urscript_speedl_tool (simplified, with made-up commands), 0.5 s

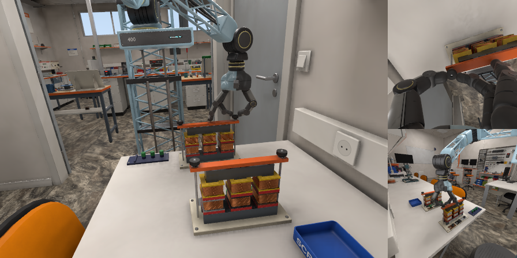R 153 236 793, -2 100 2, -97 -2 23, 17, tips 0 -22 158, 30 95 176, 0 18 161, -30 99 175. Camera 430, -2 34 94, 100 6 0

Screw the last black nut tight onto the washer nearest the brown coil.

speedl(in_tool([-0.001, 0.002, 0.000, 0.02, -0.03, 1.55]), a=5)
rq_move(252)
set_thumb([0.000, 0.000, 0.000])
set_index([0.000, 0.000, 0.000])
set_middle([0.000, 0.000, 0.000])
set_ring([0.000, 0.000, 0.000])
